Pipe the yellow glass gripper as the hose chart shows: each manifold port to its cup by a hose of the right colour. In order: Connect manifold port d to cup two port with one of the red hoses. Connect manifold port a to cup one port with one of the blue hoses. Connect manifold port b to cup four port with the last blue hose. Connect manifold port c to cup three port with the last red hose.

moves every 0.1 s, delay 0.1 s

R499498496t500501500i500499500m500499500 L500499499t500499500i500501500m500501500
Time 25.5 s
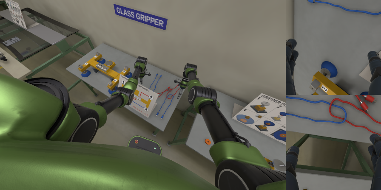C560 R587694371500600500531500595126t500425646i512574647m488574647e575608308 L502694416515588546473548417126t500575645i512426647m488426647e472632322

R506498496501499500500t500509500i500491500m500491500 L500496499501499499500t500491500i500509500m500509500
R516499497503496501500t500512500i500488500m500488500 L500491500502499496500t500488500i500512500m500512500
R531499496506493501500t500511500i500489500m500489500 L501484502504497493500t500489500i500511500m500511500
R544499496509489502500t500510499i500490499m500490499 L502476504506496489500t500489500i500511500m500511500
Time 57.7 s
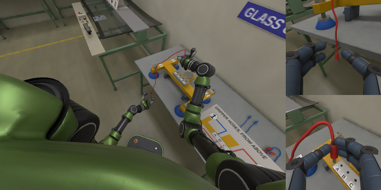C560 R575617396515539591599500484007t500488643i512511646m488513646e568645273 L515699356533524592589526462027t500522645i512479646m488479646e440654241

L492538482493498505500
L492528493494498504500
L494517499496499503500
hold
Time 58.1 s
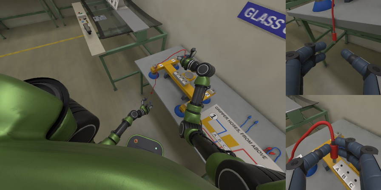C560 R575617396515539591599500484007t500488643i512511646m488513646e568645273 L513709352529531591588527462027t500522645i512479646m488479646e439653241

hold
hold
hold
L500501508499505502500
L501502516499510503500
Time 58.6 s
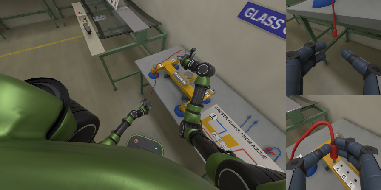C560 R575617396515539591599500484007t500488643i512511646m488513646e568645273 L512710353529532590588528462027t500522645i512479646m488479646e439653241

L501504526499518503500
L500505531499523502500
L499507535499528499500
L499507536500530496500
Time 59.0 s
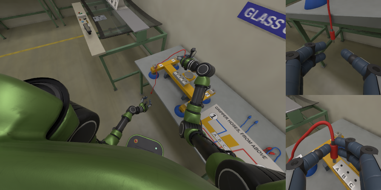C560 R575617396515539591599500484007t500488643i512511646m488513646e568645273 L513712361547534581577530443027t500523645i512479646m488479646e448656250

L499506535502529492500
L499504532503526490500
L499503527503520490500
L499502522502514491500
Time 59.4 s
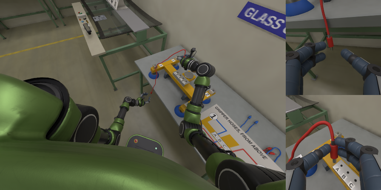C560 R575617396515539591599500484007t500488643i512511646m488513646e568645273 L513714370569528567561526425027t500523645i512479646m488479646e453656271

L500501514501509494500
hold
L500499502
hold
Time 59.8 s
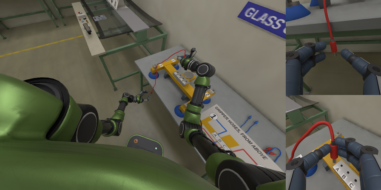C560 R575617396515539591599500484007t500488643i512511646m488513646e568645273 L514715375577522560555523420027t500523645i512479646m488479646e454655281

hold
hold
L506502505500499500500
L512505510499499500500
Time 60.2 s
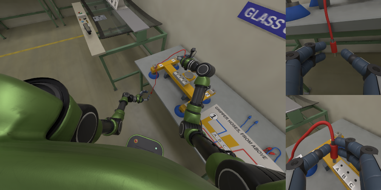C560 R575617396515539591599500484007t500488643i512511646m488513646e568645273 L514715375577522559555523420027t500523645i512479646m488479646e454655282

L519508515
L521508517
L520507515
L517505512
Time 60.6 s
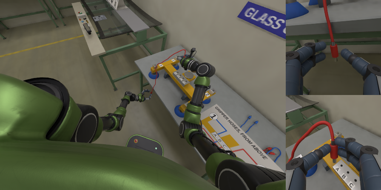C560 R575617396515539591599500483007t500488643i512511646m488513646e568645273 L520718380577523560556522420027t500523645i512479646m488479646e456653290

L511502507
hold
hold
Lt500496500i500503500m500503500
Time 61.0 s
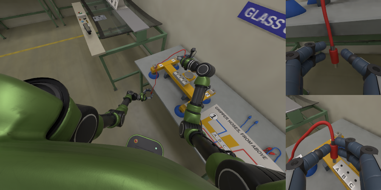C560 R575617396515539591599500484007t500488643i512511646m488513646e568645273 L522718382577523560556522420027t500523645i512479646m488479646e457651293

L500499500t500495500i500504500m500504500
Lt500495500
Lt500495500i500504500m500504500
Lt500495500i500504500m500504500
